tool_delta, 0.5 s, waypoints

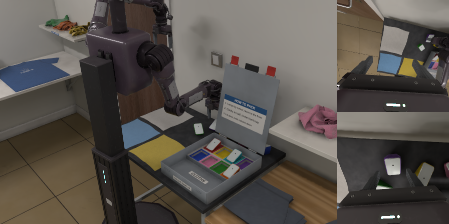R 211 1062 1852, 0 100 0, 73 0 -68, 72. L -73 660 2064, 0 100 0, 73 0 -68, 110. Base. Camera 1137, -3 48 88, 100 6 0

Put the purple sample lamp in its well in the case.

R508502546500501500500 L499500500 B500500500
